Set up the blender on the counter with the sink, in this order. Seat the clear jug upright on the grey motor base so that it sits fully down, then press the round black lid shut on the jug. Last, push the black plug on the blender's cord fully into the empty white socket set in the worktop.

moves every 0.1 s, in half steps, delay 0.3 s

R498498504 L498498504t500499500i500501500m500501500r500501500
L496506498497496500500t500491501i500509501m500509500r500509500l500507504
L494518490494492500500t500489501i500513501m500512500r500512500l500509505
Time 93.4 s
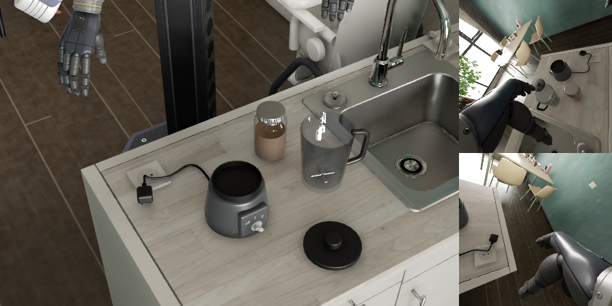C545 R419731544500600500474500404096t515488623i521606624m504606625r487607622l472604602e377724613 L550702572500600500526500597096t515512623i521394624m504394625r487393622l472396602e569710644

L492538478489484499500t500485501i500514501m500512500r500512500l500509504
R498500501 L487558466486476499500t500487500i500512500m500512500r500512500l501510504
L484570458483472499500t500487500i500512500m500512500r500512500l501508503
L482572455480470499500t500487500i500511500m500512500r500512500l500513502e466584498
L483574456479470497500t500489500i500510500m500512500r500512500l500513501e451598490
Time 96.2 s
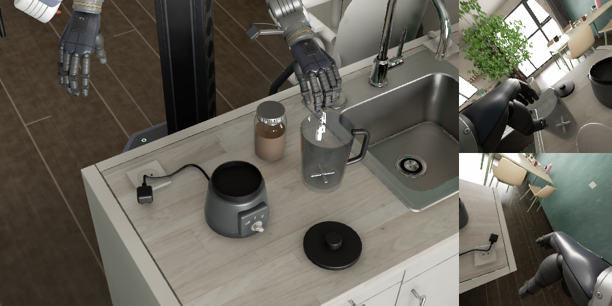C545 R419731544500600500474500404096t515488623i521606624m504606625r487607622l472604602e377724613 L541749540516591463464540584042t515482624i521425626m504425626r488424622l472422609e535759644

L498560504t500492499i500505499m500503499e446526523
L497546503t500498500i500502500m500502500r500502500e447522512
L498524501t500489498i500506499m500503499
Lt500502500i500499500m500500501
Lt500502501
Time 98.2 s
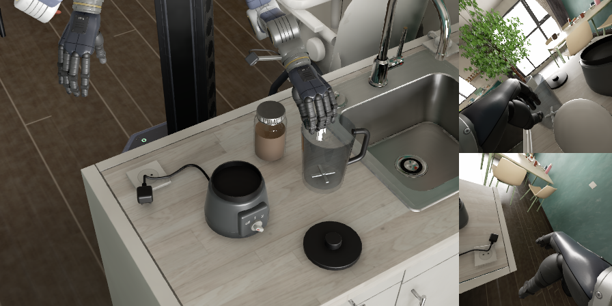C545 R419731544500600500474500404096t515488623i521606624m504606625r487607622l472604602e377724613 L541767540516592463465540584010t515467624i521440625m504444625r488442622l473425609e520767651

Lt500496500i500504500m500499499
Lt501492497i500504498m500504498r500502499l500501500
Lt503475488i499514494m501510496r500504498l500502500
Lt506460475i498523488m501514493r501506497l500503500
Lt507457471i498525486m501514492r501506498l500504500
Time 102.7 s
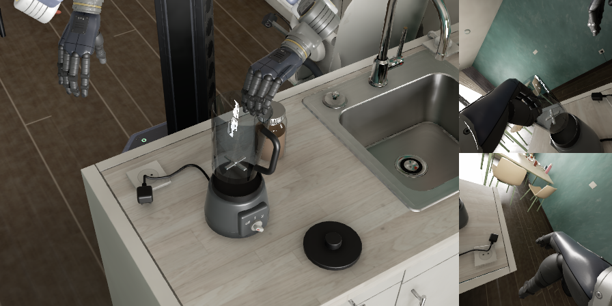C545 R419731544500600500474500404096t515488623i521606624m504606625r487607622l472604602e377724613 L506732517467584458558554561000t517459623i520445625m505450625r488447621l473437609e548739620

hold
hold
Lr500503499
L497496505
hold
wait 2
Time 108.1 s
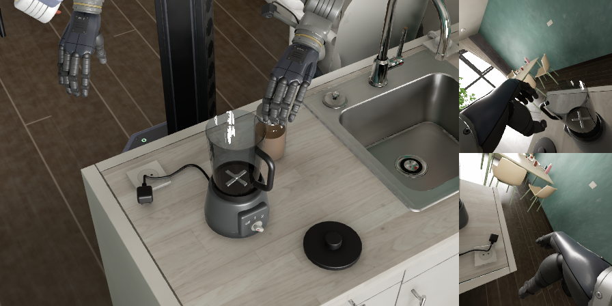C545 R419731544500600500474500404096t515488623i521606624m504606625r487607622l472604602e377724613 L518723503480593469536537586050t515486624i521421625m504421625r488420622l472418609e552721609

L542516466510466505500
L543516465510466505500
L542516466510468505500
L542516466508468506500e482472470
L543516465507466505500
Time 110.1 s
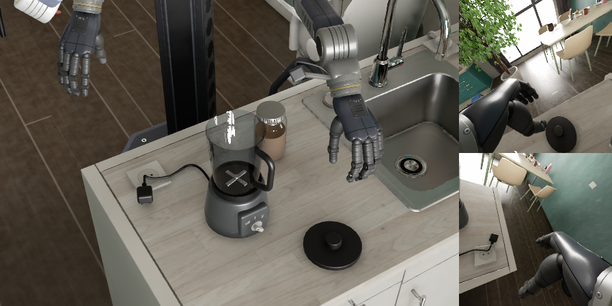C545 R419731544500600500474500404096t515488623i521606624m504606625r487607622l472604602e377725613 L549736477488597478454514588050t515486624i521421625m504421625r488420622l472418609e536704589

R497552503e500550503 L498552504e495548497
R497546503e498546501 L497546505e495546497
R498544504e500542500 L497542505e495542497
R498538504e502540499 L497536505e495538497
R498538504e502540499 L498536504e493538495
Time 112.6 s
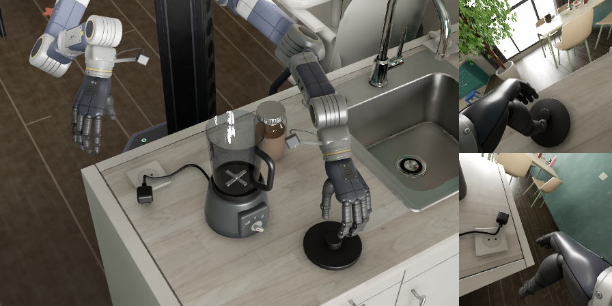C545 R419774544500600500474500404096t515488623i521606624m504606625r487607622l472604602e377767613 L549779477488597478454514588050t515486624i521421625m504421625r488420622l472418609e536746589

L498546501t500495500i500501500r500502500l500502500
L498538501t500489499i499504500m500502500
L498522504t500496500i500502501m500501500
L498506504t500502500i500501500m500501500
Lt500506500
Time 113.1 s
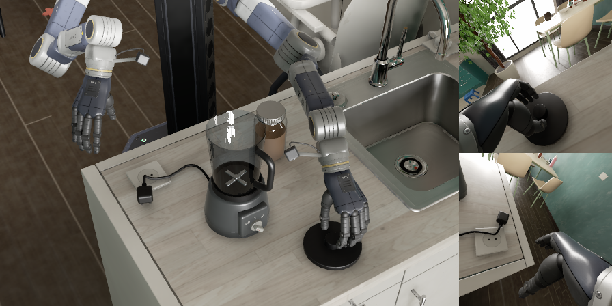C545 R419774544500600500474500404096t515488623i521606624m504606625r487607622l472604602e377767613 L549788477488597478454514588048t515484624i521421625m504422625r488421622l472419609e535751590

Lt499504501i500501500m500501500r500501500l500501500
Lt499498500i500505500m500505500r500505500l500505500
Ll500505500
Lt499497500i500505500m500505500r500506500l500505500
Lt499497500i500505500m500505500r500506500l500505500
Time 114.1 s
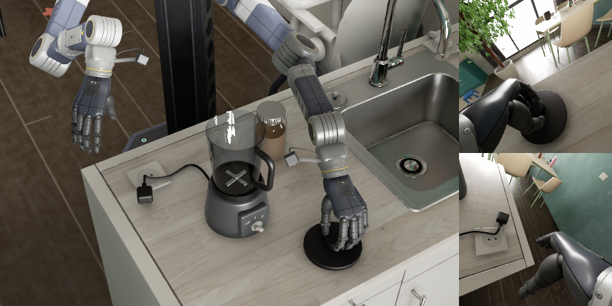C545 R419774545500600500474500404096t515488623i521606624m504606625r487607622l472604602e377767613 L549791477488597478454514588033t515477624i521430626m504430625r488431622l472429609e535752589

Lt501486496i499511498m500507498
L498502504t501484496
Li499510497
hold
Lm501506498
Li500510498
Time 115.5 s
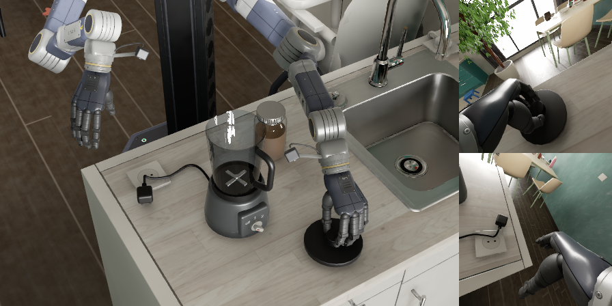C545 R419769544500600500474500404096t515488623i521606624m504606625r487607622l472604602e377762612 L549787477488597478454514588029t515475624i522431625m504431625r488437622l472435609e535748590

R497460503e500460500 L498458504e493458495
R497456503e500458500 L497456503e493458495
R498460504e500460500 L498458504e495458497
R500460503e501460502 L498458504e495458497
R500456503e503458500 L498454504e495456497
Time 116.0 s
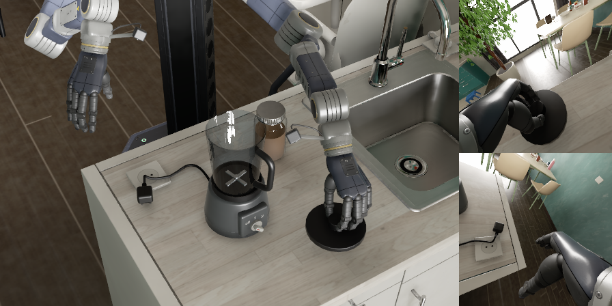C545 R419756544500600500474500404096t515488623i521606624m504606625r487607622l472604602e377750612 L549774477488597478454514588029t515475624i522431625m504431625r488437622l472435609e535736590

R500456503e502458499 L498454504e495456497
R497462503e500462500 L498460504e495460497
R497462503e500462500 L498460504e495460497
R497462503e500462500 L497460505e495462497
R498460504e502460499 L497456505e495460497
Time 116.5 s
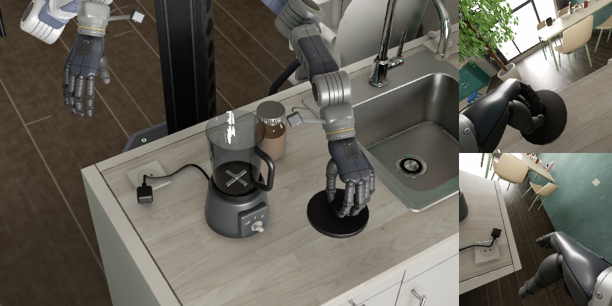C545 R419744544500600500474500403096t515488623i521606624m504606625r487607622l472604602e378739612 L549762477488597478454514588029t515475624i522431625m504431625r488437622l472435609e535724590

R498460504e500462500 L498460504e493460495
R500464503e501464502 L498464504e493462495
R498474501e500470503 L497472505e492466497
R500488503 Le495480497
L498496504
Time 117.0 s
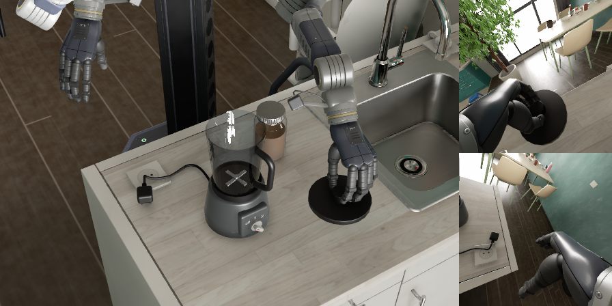C545 R419734545500600500474500404096t515488623i521606624m504606625r487607622l472604602e377728612 L549752477488597478454514588029t515475624i522431625m504431625r488437622l472435609e535714590

hold
hold
hold
L491478508500502500500
L484456512
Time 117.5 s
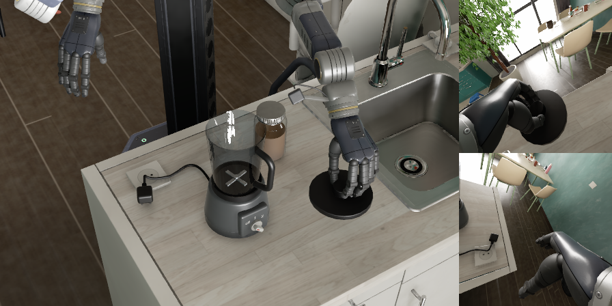C545 R419731544500600500474500404096t515488623i521606624m504606625r487607622l472604602e377724613 L549749477488597478454514588029t515475624i522431625m504431625r488437622l472435609e535710590

L475430517500502500500
L465410520500504500500
R497498503 L459400523500504500500
L454402524500504500500
L444414530502504499500e506466500
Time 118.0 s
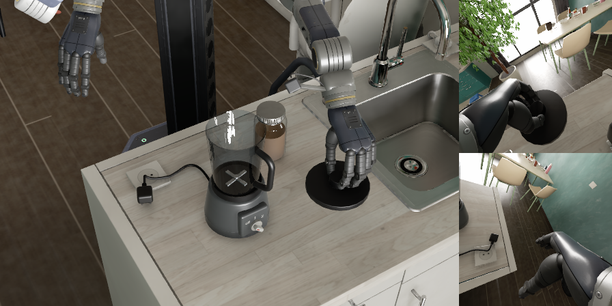C545 R419731544500600500474500404096t515488623i521606624m504606625r487607622l472604602e377724613 L546741478488597479455514588029t515475624i522431625m504431625r488437622l472435609e538708591

L431426536502506499500e508474506
L418450543e509486508
L408474546500504500500
L405494549500504500500
L405508549502506499500
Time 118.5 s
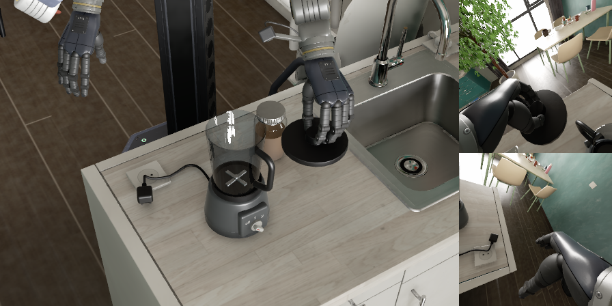C545 R419731544500600500474500404096t515488623i521606624m504606625r487607622l472604602e377724613 L532717485488597479459514590029t515475624i522431625m504431625r488437622l472435609e541700593

L406520548e492520497
L412526545500504500500e490520495
L432526535e490518495
L456520523501502502500e489512494
L478510514e493504495
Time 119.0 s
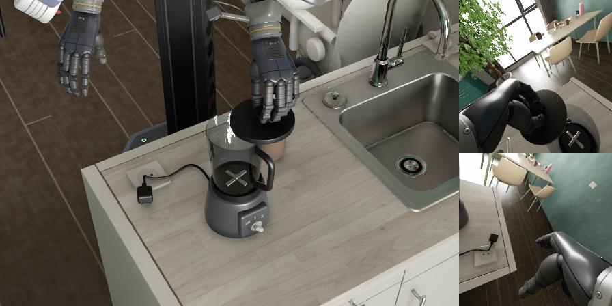C545 R419731544500600500474500404096t515488623i521606624m504606625r487607622l472604602e377724613 L507717497488597480462515591029t515475624i522431625m504431625r488437622l472435609e542703593

L492502507500502500500
hold
hold
L498504501502500499500
L499514498
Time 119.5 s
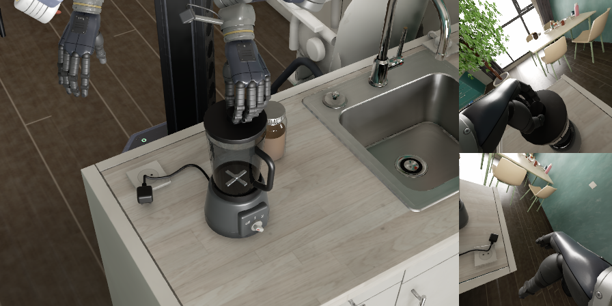C545 R419731544500600500474500404096t515488623i521606624m504606625r487607622l472604602e377724613 L497722502487597480463514592029t515475624i522431625m504431625r488437622l472435609e541706593

L498516501
L498512501
L500510503
L498512504
R498498504 L497514503500500500500
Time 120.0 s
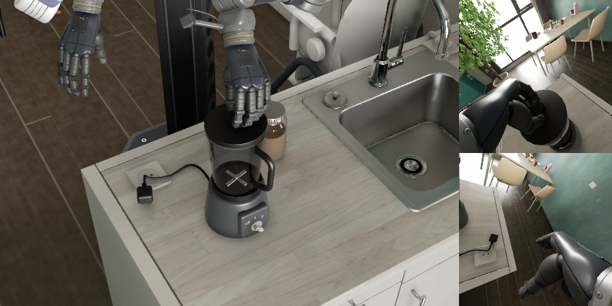C545 R419731544500600500474500404096t515488623i521606624m504606625r487607622l472604602e377724613 L497724502488597481464514592029t515475624i522431625m504431625r488437622l472435609e541707593

L496524501
L494532500
L496540498
L497542497
L497540497
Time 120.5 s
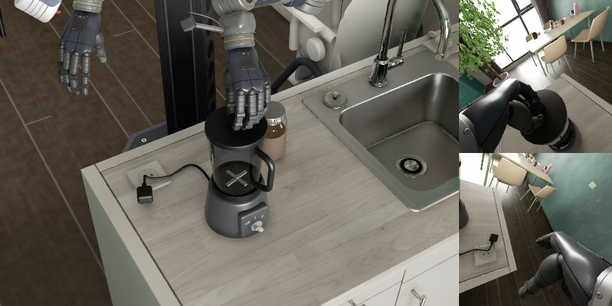C545 R419730545500600500474500404096t515488623i521606624m504606625r487607622l472604602e377724613 L497726502487597480464514592028t515474623i522431626m504431625r488437622l472435609e541709594

R500502494
hold
hold
L492526497
L492514497e500498500
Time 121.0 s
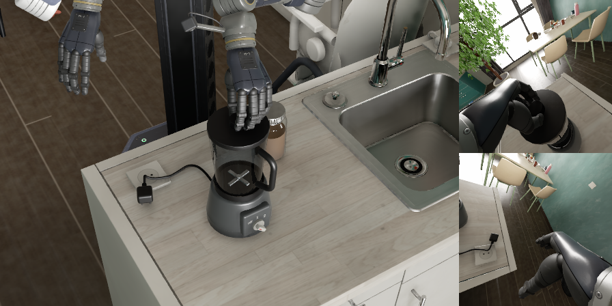C545 R419730545500600500474500404096t515488623i521606624m504606625r487607622l472604602e378724613 L498726502488597480463514592028t515473623i522430626m504430625r488437622l472435609e541710594

L492504497
L494498500t501490498i499508498m500505499
L495498504t500496500i500502500m500501500
Lt500500499i500499500m500499500r500499500l500499500
L497500505t500501500i500497500m500497500r500497500l500497500
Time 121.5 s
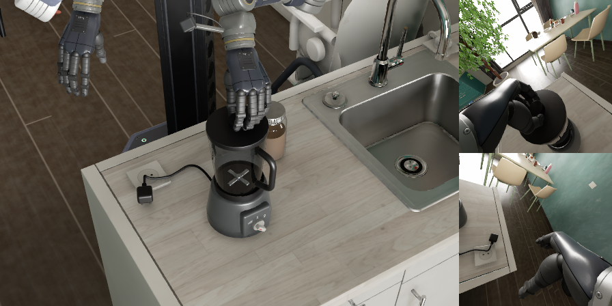C545 R419731544500600500474500404096t515488623i521606624m504606625r487607622l472604602e377724613 L497726502488597481464513592028t515474623i522431626m504430625r488437622l472435609e540708593

R498498504 Lt500502500i500496500m500496500r500496500l500496500
R497500503 Lt500503500i500496500m500496500r500496500l500496500
Lr500497500
Lt500503500i500498500r500496500l500496500
hold
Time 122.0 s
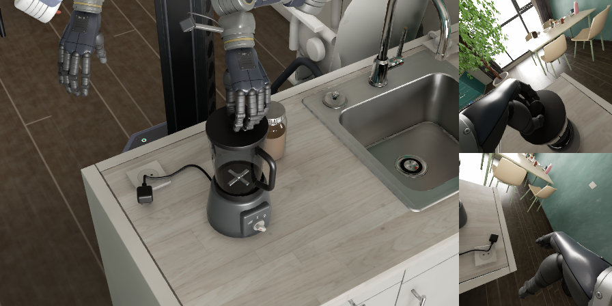C545 R419731544500600500474500404096t515488623i521606624m504606625r487607622l472604602e377724613 L497726502488597481464513592033t514476623i522428626m503427625r488434622l472432609e541708593

hold
hold
hold
L500480503499502498500t500504501i500496500m500497500r500493500l500493500
L498460504500506497500t501506501r500491500l500491500
L488448505499514496500t501508501i499495500m501494500r500490500l500490500
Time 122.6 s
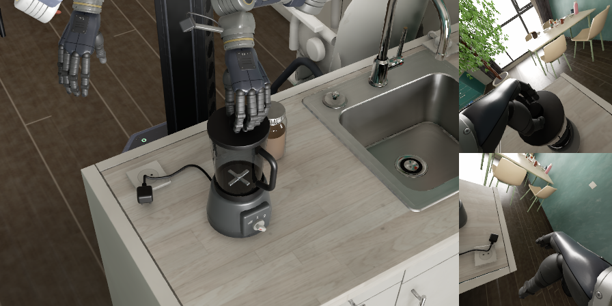C545 R419731544500600500474500403096t515488623i521606624m504606625r487607622l472604602e377724613 L497726502488597481464513592039t514479623i522425626m503425625r488429622l472427609e541708593

R498498504 L477450504496522493500
L464466502496528490500e493476492
L454484503497532487500
L449494502495534488500
L447500504495534488500
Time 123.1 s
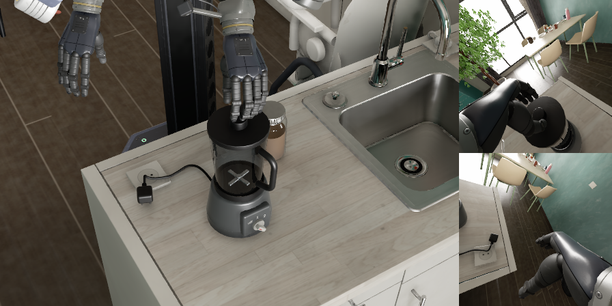C545 R419731544500600500474500404096t515488623i521606624m504606625r487607622l472604602e377724613 L495717502489598481474516595052t515486624i521420626m504419625r488419622l472417609e540704592

L444508506495534488500
L446518508495534488500
L450526509495534488500
L458532510495532488500
L465534509495532488500e497512500
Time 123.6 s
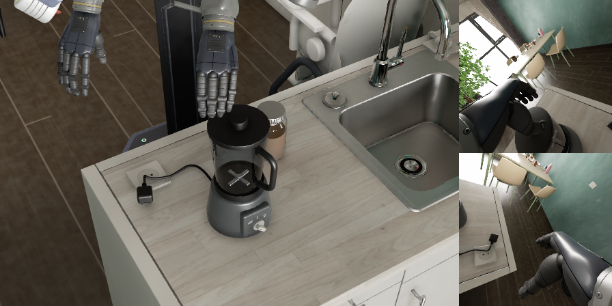C545 R419731544500600500474500404096t515488623i521606624m504606625r487607622l472604602e377724613 L482715502495598480506520598054t515487624i521419626m504418625r488418622l472416609e537702590

L468538509497534487500e498512501
L470544511497534487500
L466554513495534488500
L465558515495534488500
L465560515495534488500
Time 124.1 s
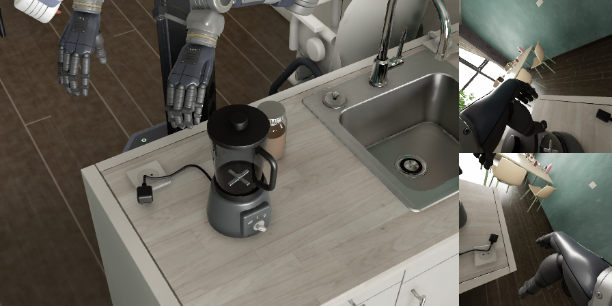C545 R419731544500600500474500404096t515488623i521606624m504606625r487607622l472604602e377724613 L471725503500597477539521590054t515487624i521419626m504418625r488418622l472416609e536706589

L466562513495536488500
L468562515497536487500
L468562515497534487500e485520498
L465562515495534488500e483518496
L465562515495534488500
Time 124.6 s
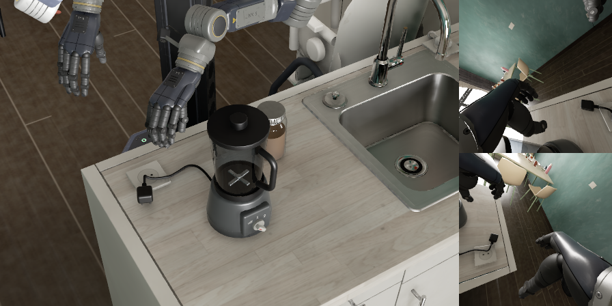C545 R419731544500600500474500404096t515488623i521606624m504606625r487607622l472604602e377724613 L462741506503596473568518571054t515487624i521419626m504418625r488418622l472416609e534715590

L468562515495534488500
L468560515497534487500
L466560513497534487500
L466560513495534488500
L469556514495532488500e467514492
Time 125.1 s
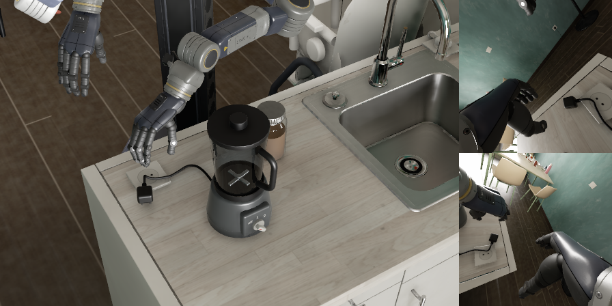C545 R419731544500600500474500404096t515488623i521606624m504606625r487607622l472604602e377724613 L453758509505595468589511545054t515487624i521419626m504418625r488418622l472416609e529721590

L476544513496526490500e473508494
L484528509496518493500e480506496
L492514507
hold
L500498503
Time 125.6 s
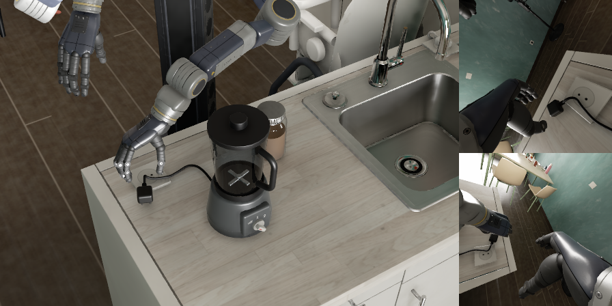C545 R419731544500600500474500404096t515488623i521606624m504606625r487607622l472604602e377724613 L445774512505593464599501517054t515487624i521419626m504418625r488418622l472416609e522726588

hold
L498500501
L499512498
L500524497500498500500
L502540496
L502548496t500498500i500502500m500503500r500502500l500503500
